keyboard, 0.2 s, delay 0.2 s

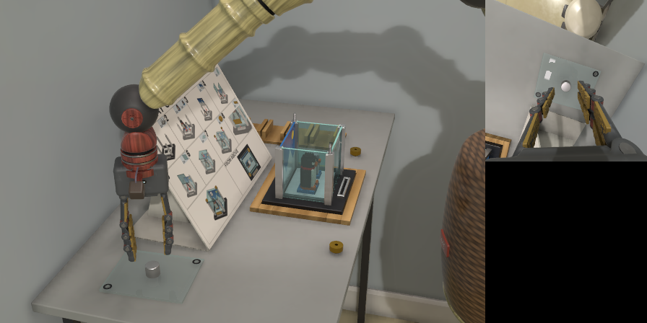R -197 719 1033, 0 100 0, -100 0 -9, 52. Base. Camera 794, -1 47 88, 100 3 0

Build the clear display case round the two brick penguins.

> a1 f18 w1
